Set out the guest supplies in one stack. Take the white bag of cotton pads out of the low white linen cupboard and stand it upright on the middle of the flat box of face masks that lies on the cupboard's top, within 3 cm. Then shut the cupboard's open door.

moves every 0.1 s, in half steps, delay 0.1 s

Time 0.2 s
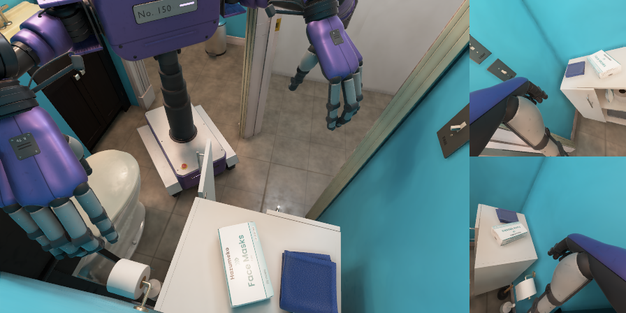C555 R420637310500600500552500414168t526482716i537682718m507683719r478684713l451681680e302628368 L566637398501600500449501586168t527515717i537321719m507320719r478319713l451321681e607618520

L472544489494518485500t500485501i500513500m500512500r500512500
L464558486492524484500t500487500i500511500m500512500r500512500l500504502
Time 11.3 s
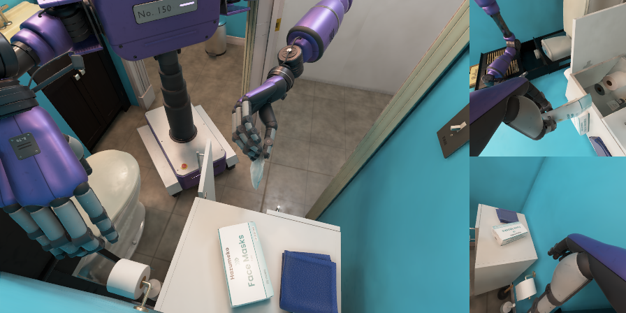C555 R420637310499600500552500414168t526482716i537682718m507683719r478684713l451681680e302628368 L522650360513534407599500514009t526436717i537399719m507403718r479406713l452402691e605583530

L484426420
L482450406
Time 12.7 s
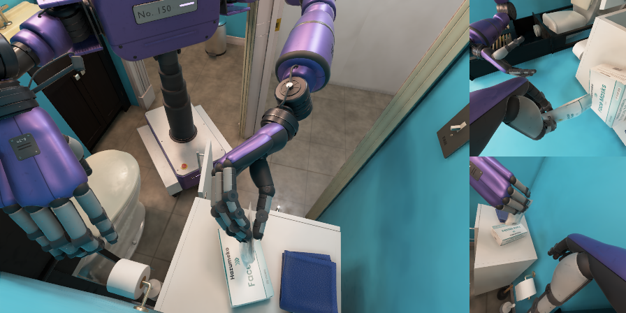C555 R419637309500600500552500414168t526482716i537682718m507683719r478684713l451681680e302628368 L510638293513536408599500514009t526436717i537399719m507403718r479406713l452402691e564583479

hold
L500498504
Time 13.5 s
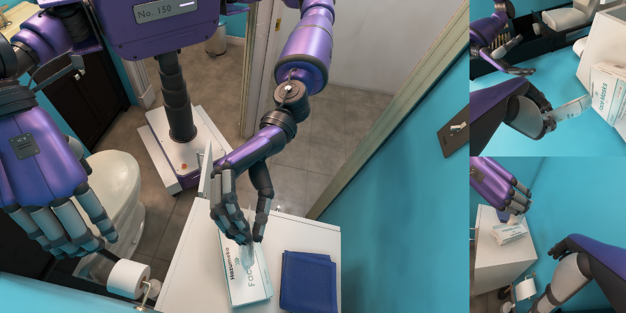C555 R420637310500600500552500414168t526482716i537682718m507683719r478684713l451681680e302628368 L510638292514534407599500514009t526436717i537399719m507403718r479407712l452402691e565585479

hold
hold
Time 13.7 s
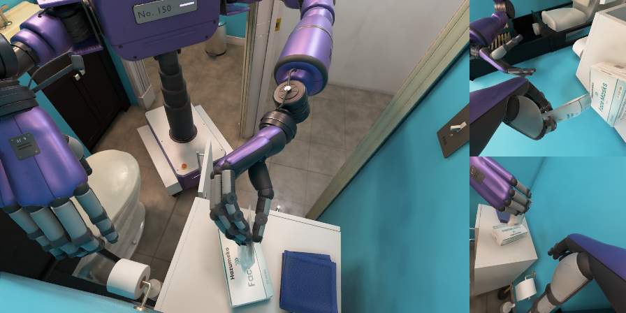C555 R419637310500600500552500414168t526482716i537682718m507683719r478684713l451681680e302628368 L510638292514534407599500514009t527437717i537399719m507403718r478408711l452402691e565585479

L500512504t500489497r500501500
L501528504497500499500
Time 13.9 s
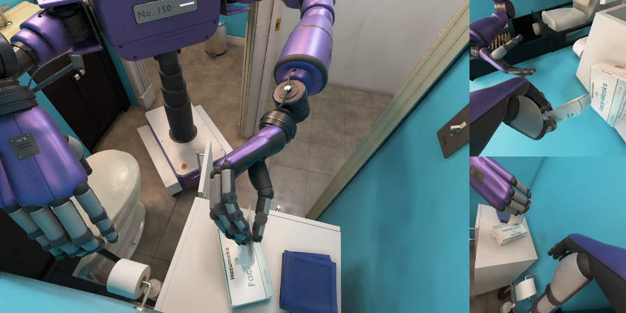C555 R419637310500600500552500414168t526482716i537682718m507683719r478684713l451681680e302628368 L510639292514534407599500515009t527437717i537399719m507403718r478407712l452402691e565586479

L501542504
L502542506496500500500
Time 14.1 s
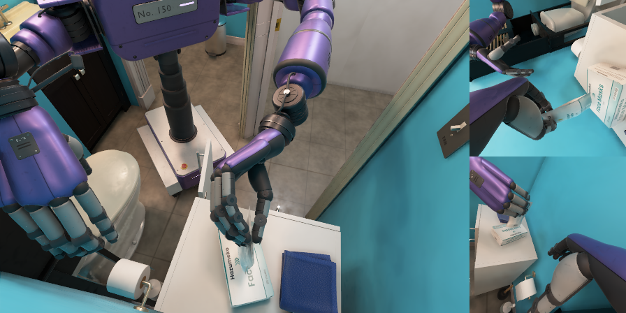C555 R420637310500600500552500414168t526482716i537682718m507683719r478684713l451681680e302628368 L510644292514533407599500515009t527437717i537399719m507403718r478407712l452402691e566590478

L502534506
L500524504
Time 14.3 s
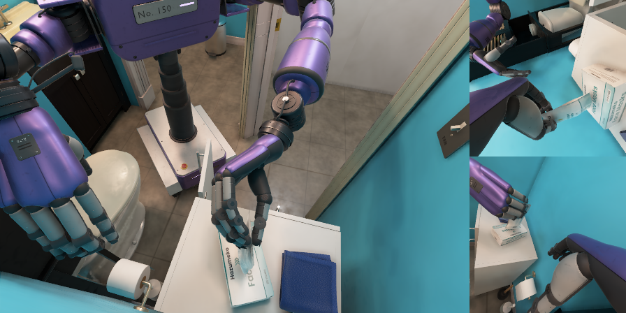C555 R420637310500600500552500414168t526482716i537682718m507683719r478684713l451681680e302628368 L511648292514532406599499515009t527436717i537399719m507403718r478407712l452402691e568594479

L499518503
L497514503
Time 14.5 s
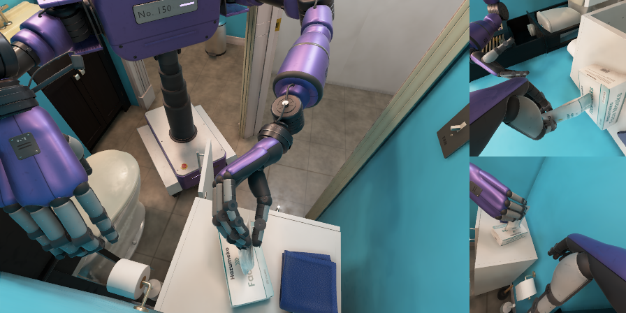C555 R420637310500600500552500414168t526482716i537682718m507683719r478684713l451681680e302628368 L511650292514532406599500515009t527436717i537399719m507403718r478407712l452402691e569596478

hold
hold
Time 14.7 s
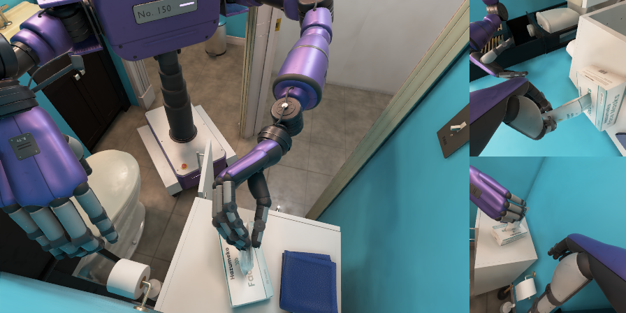C555 R420637310500600500552500414168t526482716i537682718m507683719r478684713l451681680e302628368 L511652292514532406599500515009t526436717i537399719m507403718r478407712l452402691e569598478

hold
L499498503m501502499
Lt500492498i499507498m500502499
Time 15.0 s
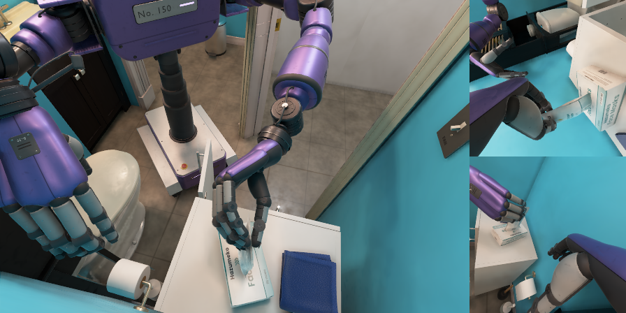C555 R420637310500600500552500414168t526482716i537682718m507683719r478684713l451681680e302628368 L511652293514532406599500514009t526437717i537399719m507403718r478407712l452402691e569597478

Lt500497499i500502499m500501499r500501500
Lt500501500i500499500m500499500r500499500l500499500
Lt500502500i500498500m500497500r500498500l500497500
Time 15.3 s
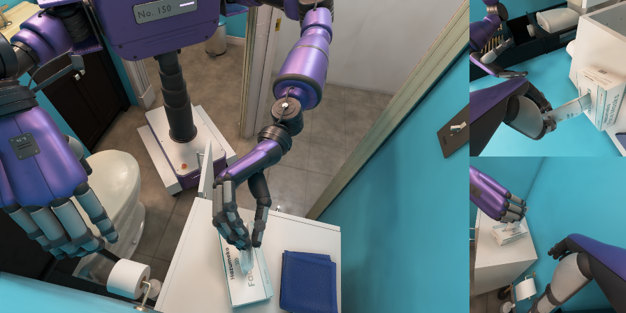C555 R420637310500600500552500414168t526482716i537682718m507683719r478684713l451681680e302628368 L511652293514532406599500514010t526437717i537399720m507403717r478407712l452402691e569597478

Lt500503500i500497500m500496500r500496500l500496500
Lt500504500i500496500m500495500r500495500l500495500
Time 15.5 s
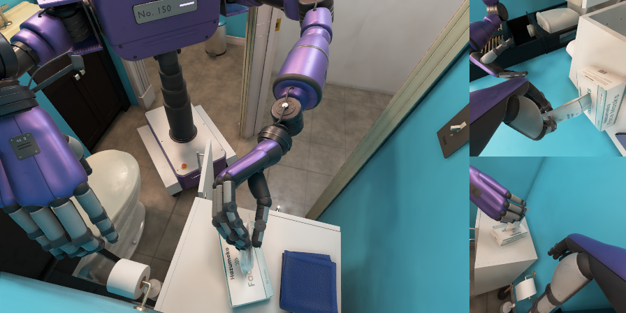C555 R419637310500600500552500414168t526482716i537682718m507683719r478684713l451681680e302628368 L511652293514532406599500514013t526439717i537397720m507402717r478406712l452401691e569597478

Lt500511500i500488500m500487501r500483500l500489500
Lt500518500i500482500m500483501r500476500l498479500
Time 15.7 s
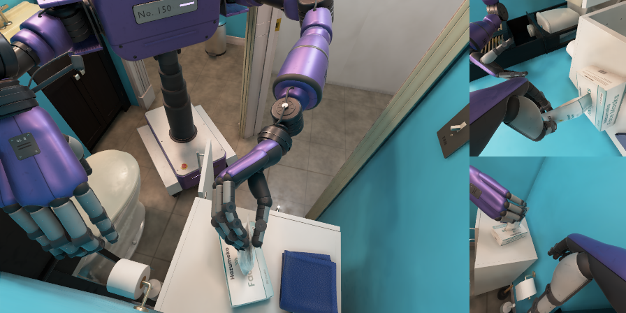C555 R420637310500600500552500414168t526482716i537682718m507683719r478684713l451681680e302628368 L511652293514532406599500514020t526442717i537394720m507398717r478402712l452397691e569597478

Lt500518500i500483500m500482501r500482500l500483501
Lm500487501r500486501l501484500
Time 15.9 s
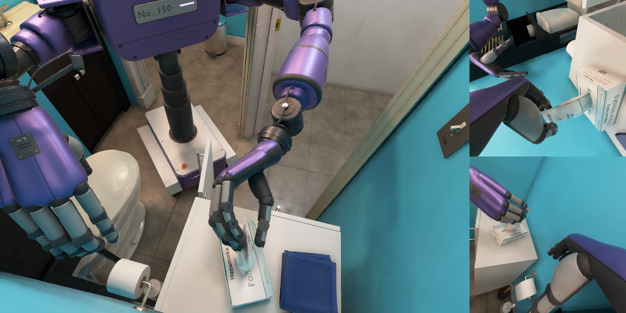C555 R420637310500600500552500414168t526482716i537682718m507683719r478684713l451681680e302628368 L511652293514532406599500514037t526450717i537385720m507388718r478388712l451387691e569597478

Ll501491500
Lr500495500
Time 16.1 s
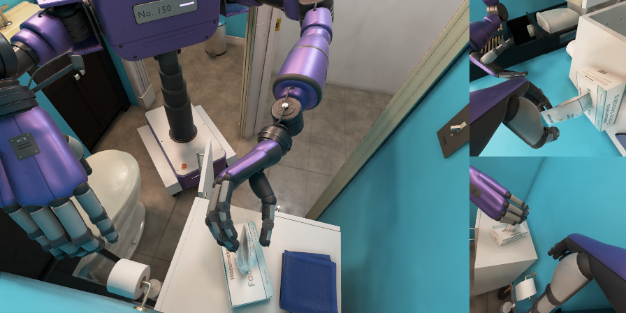C555 R420637310500600500552500414168t526482716i537682718m507683719r478684713l451681680e302628368 L511652293514532406599500514059t526461717i537375720m507377719r478377713l452374692e569597478

Lm500499500
hold
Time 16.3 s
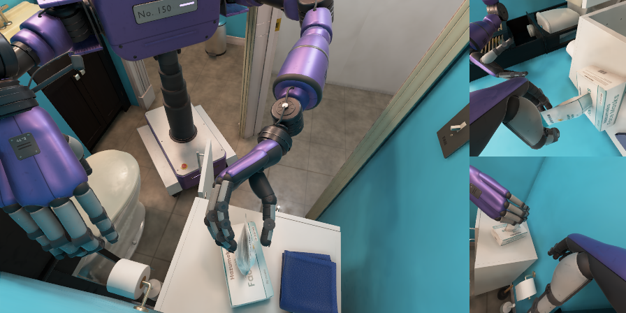C555 R420637310500600500552500414168t526482716i537682718m507683719r478684713l451681680e302628368 L511652293514532406599500514060t526462717i537375720m507375719r478374713l452371691e569597478

hold
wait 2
L496498523
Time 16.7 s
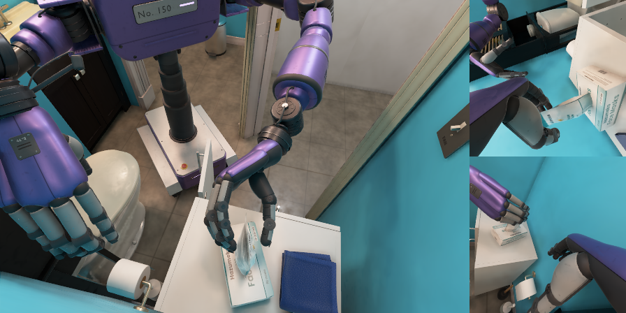C555 R420637310500600500552500414168t526482716i537682718m507683719r478684713l451681680e302628368 L511652293514532406599500514061t526462717i537375720m507375719r478374712l452371691e569597478

L492498546
L488496573
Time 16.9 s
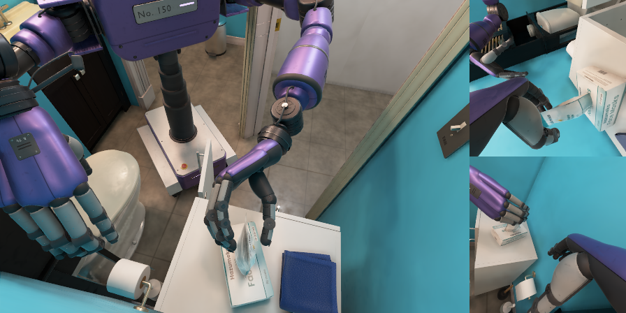C555 R419637309500600500552500414168t526482716i537682718m507683719r478684713l451681680e302628368 L510652294514532406599500514061t526462717i537375720m507375719r478374712l452371691e570597479

L486496589
L484498596
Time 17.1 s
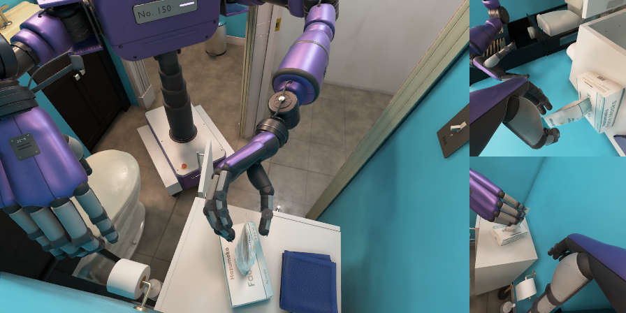C555 R420637310500600500552500414168t526482716i537682718m507683719r478684713l451681680e302628368 L509652304515531406599500515061t526462717i537375720m507375719r478374712l452371691e579594487

L482500597
L475504596504502500500
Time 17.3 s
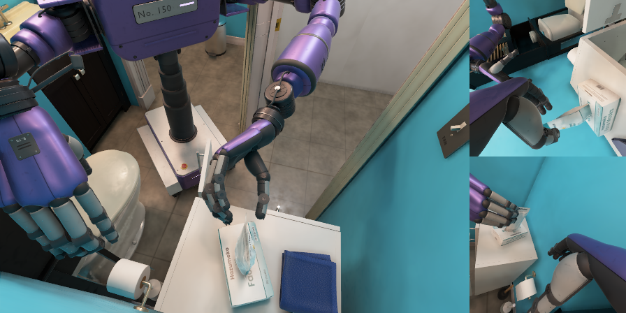C555 R420637310500600500552500414168t526482716i537682718m507683719r478684713l451681680e302628368 L507651314515531406599500515061t526462717i537375720m507375719r478374712l452371691e585593494

L465508596506502500500
L452512590511500500500
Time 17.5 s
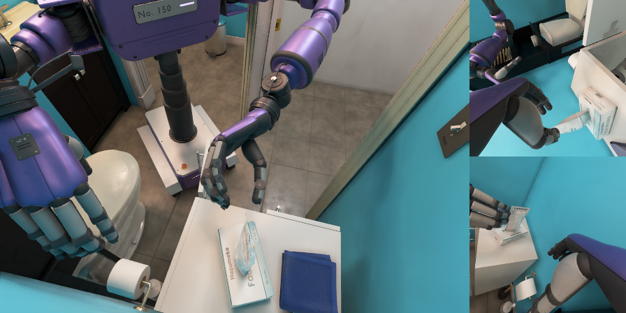C555 R420637310500600500552501414168t526482716i537682718m507683719r478684713l451681680e302628368 L505652325514531406599500515061t526462717i537375720m507375719r478374712l452371691e589590499

L439518586514498503500
L428522580516496502500e468438491
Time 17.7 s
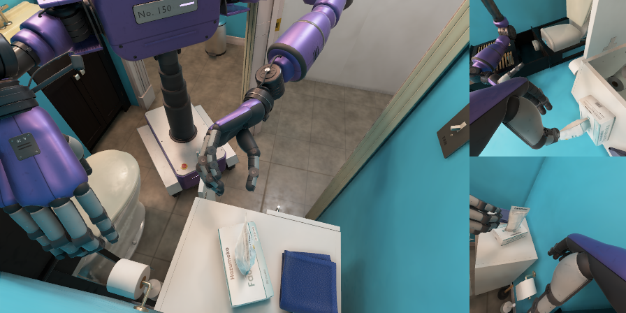C555 R420637310500600500552501414168t526482716i537682718m507683719r478684713l451681680e302628368 L499654335515534407599500516061t526462717i537375720m507375719r478374712l452371691e589586501

L423524578518494502500e456434481
L420524575518494502500e453438478
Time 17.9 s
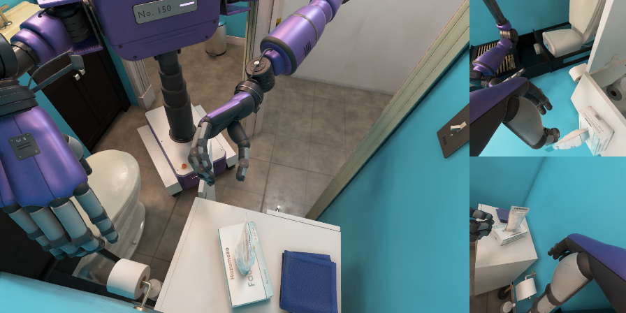C555 R420637310500600500552501414168t526482716i537682718m507683719r478684713l451681680e302628368 L492656343516538409598501518061t526462717i537375720m507375719r478374712l452371691e586579501

L420528575520496503500e449446475
L420524575519496503500e451456474
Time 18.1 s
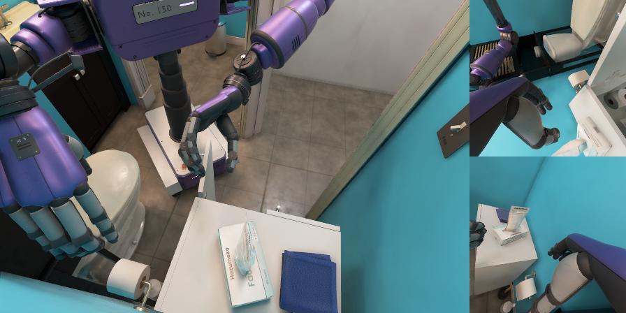C555 R419637310499600500552501414168t526482716i537682718m507683719r478684713l451681680e302628368 L484659351518544412598501520061t526462717i537375720m507375719r478374712l452371691e581572499

L420524575519496503500e449458473
L418524575516496502500e448462471
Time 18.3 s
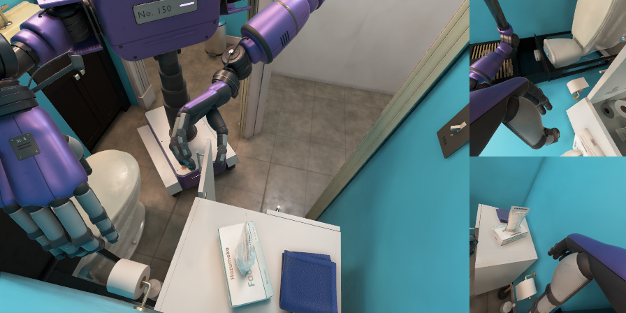C555 R420637310499600500552501414168t526482716i537682718m507683719r478684713l451681680e302628368 L476663360519549415598501522061t526462717i537375720m507375719r478374712l452371691e576567497

L422526574516496502500
L425536571516496502500
